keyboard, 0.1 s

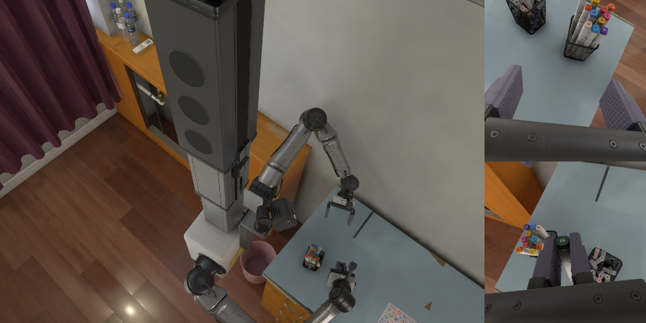R 415 1542 432, 20 53 82, 97 1 -24, 15. L 449 1598 671, -26 64 -72, -94 0 34, 94. Base. Camera 2597, 1 85 52, 100 -1 0

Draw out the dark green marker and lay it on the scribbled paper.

R> x5 B 27 -6 2.8
